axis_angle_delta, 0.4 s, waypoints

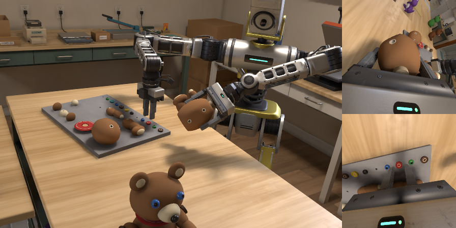R 398 -376 58, 0 0 -100, 53 85 0, 29. L 528 -167 153, 44 -74 -52, -56 -67 49, 98. Base. Camera 1607 17 625, -89 -22 -40, -28 96 8

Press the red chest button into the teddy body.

right position: 0.0 0.0 -2.6; rotation: -0.99 0.01 0.10 0.1
left position: 0.0 -0.1 0.1; rotation: -0.45 0.75 0.49 0.5; gripper: 8.8
base: 0.0 0.0 0.0
